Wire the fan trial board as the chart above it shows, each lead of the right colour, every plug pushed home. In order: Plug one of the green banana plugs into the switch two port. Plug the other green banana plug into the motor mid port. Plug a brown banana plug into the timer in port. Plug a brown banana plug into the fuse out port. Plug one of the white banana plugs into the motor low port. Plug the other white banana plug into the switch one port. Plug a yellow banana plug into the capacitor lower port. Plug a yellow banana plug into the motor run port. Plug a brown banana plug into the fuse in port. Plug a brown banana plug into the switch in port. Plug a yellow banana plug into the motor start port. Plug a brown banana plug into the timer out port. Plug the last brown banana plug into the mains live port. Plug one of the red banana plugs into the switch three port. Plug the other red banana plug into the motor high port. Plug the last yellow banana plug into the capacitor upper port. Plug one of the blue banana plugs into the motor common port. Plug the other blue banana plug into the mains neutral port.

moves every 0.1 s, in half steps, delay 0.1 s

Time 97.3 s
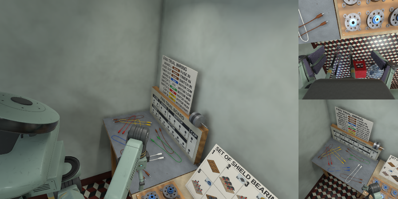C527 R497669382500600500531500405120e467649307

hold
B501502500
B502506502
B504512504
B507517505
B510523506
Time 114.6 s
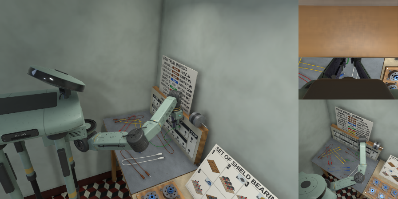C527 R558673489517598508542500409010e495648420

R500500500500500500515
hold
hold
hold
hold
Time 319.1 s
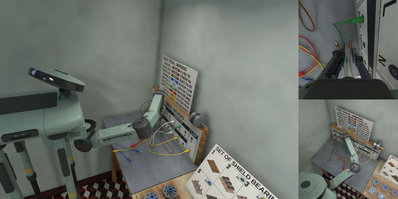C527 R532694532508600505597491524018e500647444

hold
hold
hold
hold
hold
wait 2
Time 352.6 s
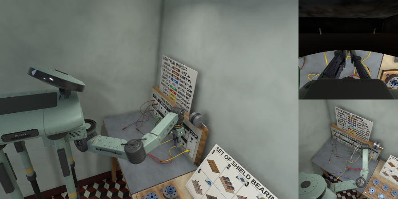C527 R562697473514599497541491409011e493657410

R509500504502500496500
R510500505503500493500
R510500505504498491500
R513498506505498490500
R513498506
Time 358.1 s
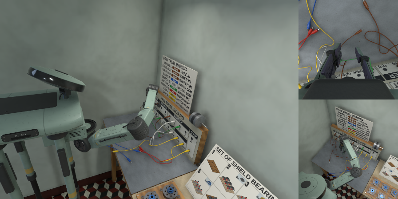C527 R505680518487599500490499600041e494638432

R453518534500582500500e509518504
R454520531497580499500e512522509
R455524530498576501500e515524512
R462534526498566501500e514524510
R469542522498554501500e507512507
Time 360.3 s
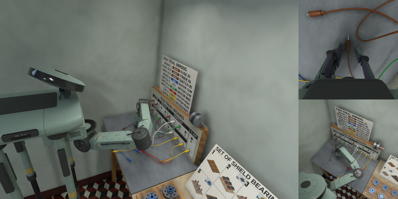C527 R493710526491599509573500568041e500653430

R500504500
hold
hold
R500502500500500500460
hold
hold
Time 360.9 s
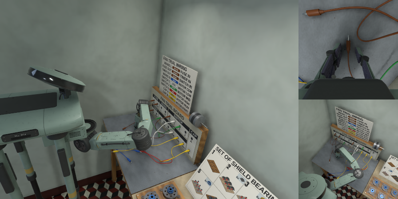C527 R493711525491599509574501568039e500654430

hold
hold
hold
hold
hold
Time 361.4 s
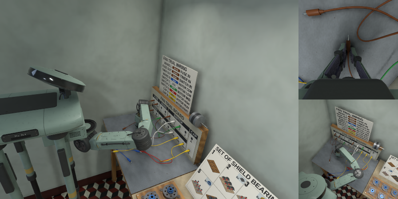C527 R493711526491599509574501568011e500654430

hold
hold
R497482499
R497460499500496500500
R500430500500482500500e496482509
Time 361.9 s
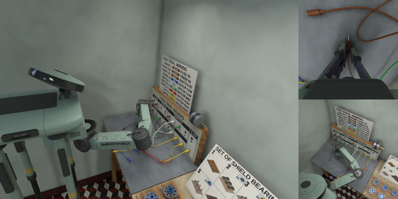C527 R493709525491599509573500568011e500652430

R502408503498466501500e499480522
R507412507495446503500
R512432511493430504500
R518454514493420504500
R519470516495418503500
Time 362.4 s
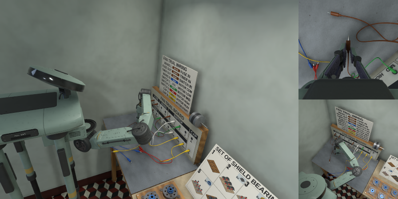C527 R494690527487599503543503590011e500649437

R519476516496418500500e501490554
R518478514496420500500e495480548
R518478514497420499500e495486545
R518478514497420499500e491476539
R518478514497420499500e490476532
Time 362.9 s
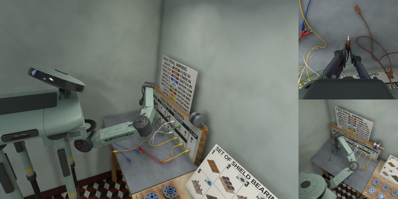C527 R500682531488599489470507595011e501647451

R517476513499420498500
R517478513500418500500
R517480513500420500500e494490520
R517478513499418498500e489478516
R517478513499420498500e489478512
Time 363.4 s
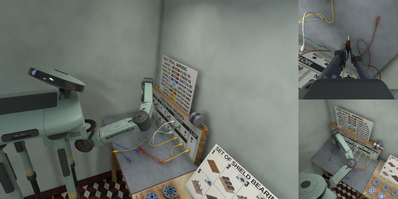C527 R505676535501599483410508543011e498642459

R517478513499418498500e494486509
R517480513499420498500e497494507
R516478511499420498500
R516478511500418496500
R518480510501418494500
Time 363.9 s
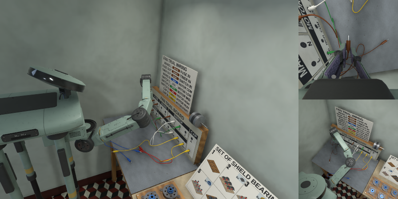C527 R509670538514598487405510471011e497641460

R518482510503418493500
R520484509506420491500
R519486507509420492500
R519486507514420492500
R519488507518422491500
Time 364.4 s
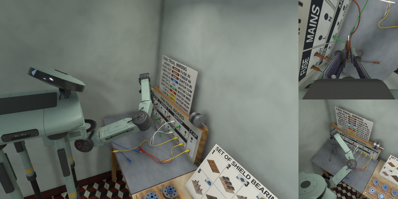C527 R514666540523597504444517419011e499643455

R520492506524424492500
R520496506526424496500
R522504512528424499500
R519518519530428503500
R512548535524442504500
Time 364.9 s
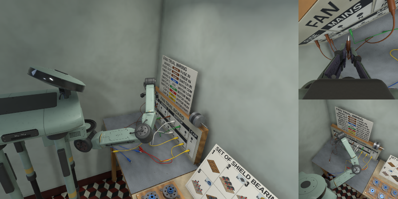C527 R520665543510590542516540410011e504662442

R505578549517460504500e514588522
R491596557508478502500
R485602556
R482590551
R484576543
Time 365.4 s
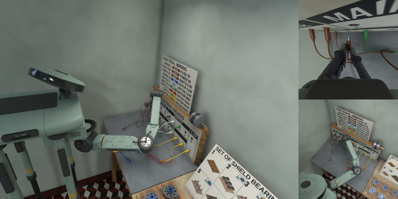C527 R519686556496585552537550421011e507681447

R488556531
R493538519
R498516508
R499504503
hold
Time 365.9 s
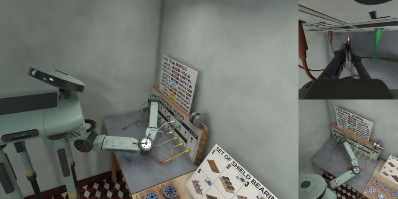C527 R517697562496585552536550421011e506685450

hold
R503500501499498503500
R507498503497496507500
R508496505495496508500
R508498505
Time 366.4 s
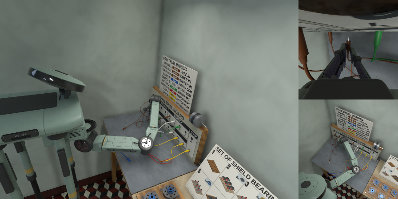C527 R518697562493586551536550421011e506684451

R509500504
R510500505500500500500
R510500505
R510500505
R510500505502500499500
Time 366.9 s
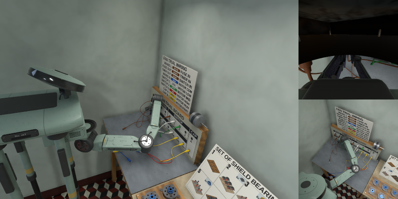C527 R520697564491586550536550421011e507683453

R510502505502502496500
R510502505505504492500
R510502505505504492500
R514500508503504493500
R517500508
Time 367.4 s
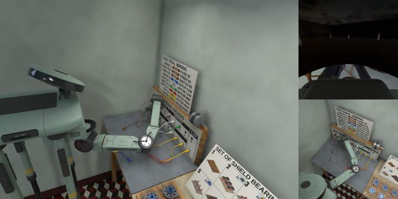C527 R522697564495586552537550421011e506683453

R520500509
R519500507
hold
R513500506
R508500505
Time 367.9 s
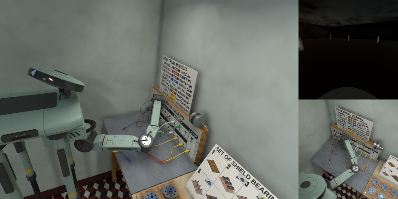C527 R523697565495586551537549421011e506683454

R505500504
R503500501
R500500500
hold
hold
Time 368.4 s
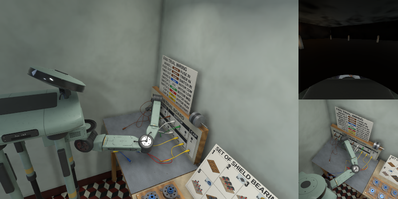C527 R523697565497585552537550421011e507683453

R501500502500500500515
hold
hold
hold
hold
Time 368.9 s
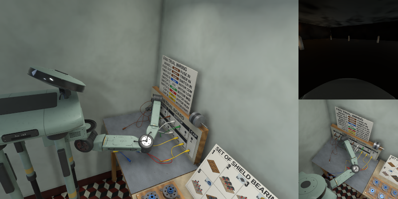C527 R523697565496585552537550421026e507683453

hold
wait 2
R504484491500500500515
R506464480
R511438465
R516418454
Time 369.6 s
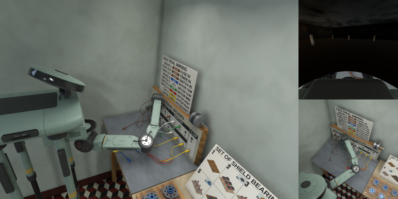C527 R524690561497585552537550421038e507679451

R518402446e498452482
R513398442497504499500e496448482
R493410443488522496500
R471430450474540493500
R451464467462554493500e478396507
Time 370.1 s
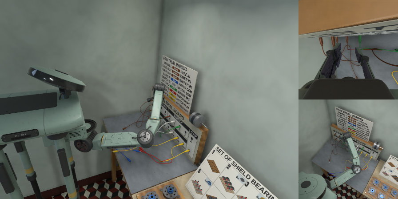C527 R524666546506589544525542413041e505662446

R442496479460564497500e469386519
R435514486463572502500e468404532
R435518486470574505500
R433522487478578507500
R431524484486580508500
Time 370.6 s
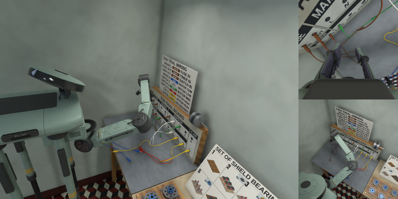C527 R509668542521597509470515406041e499643452

R432524481493578507500
R432526481497580507500e494488513
R432526481500582504500e496494509
R432526481502582503500
R435526482501580502500
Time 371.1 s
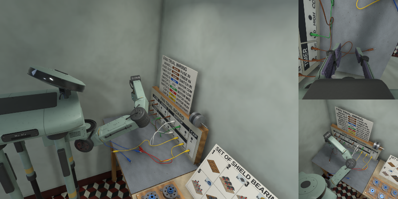C527 R491675537515598491414509450041e496637457

R435526482502580503500
R432526481501582506500e499494494
R432526478503582508500e513520494
R435528479504578507500e513524487
R441530480505574508500e517532482
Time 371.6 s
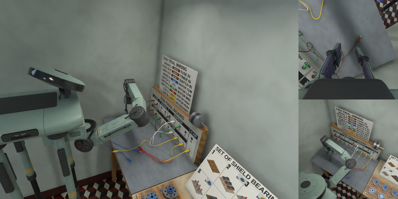C527 R471682532502599486404505528041e495636454

R447538483505564508500e516532481
R459550488504550507500
R479546492502528503500
R491534496502512503500
R500518500
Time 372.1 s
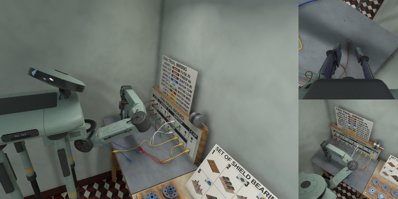C527 R462692529493599490421501561041e498640451

hold
hold
hold
R505508508500502500500
R512518516499504498500
R515534521499506498500
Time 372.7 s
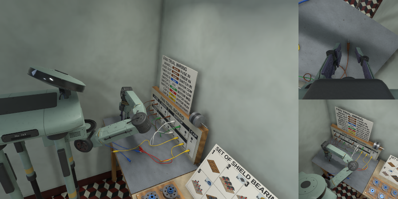C527 R463694529492599491422500562041e498642450

R513548518500506500500
R509556511500504500500
R504554502
R500542500
R500528500
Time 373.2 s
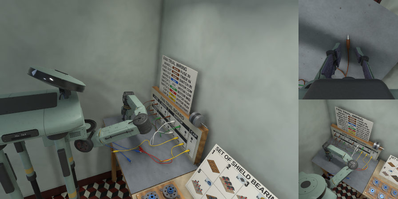C527 R465708533492599490424501565041e500647454

R500514500
R500508500
hold
hold
R500502500500500500460
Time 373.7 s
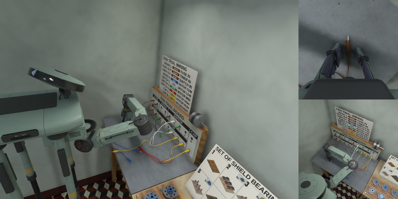C527 R465711533492599490424501565041e501648454

hold
hold
hold
hold
R500500500
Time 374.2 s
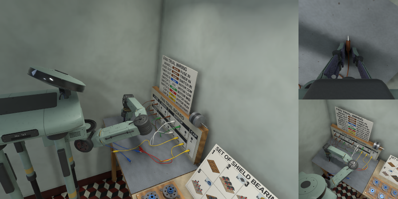C527 R465711533493599490424501565011e501648454

hold
hold
hold
hold
R500482500
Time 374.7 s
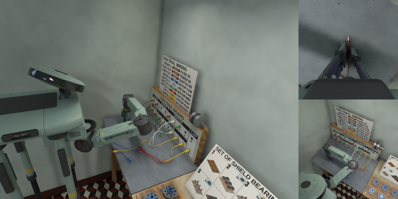C527 R465711533492599490424501565011e501648454

R500462500500496500500
R508434502500480500500
R519416504498462501500
R536424508498442501500
R548444513498428501500
